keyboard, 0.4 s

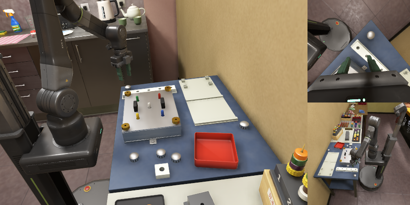R -200 483 1023, 0 100 -1, 60 0 80, 52. Base. Camera 608, -5 54 84, 100 10 0

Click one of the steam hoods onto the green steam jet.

> a12 f35 w72 q8
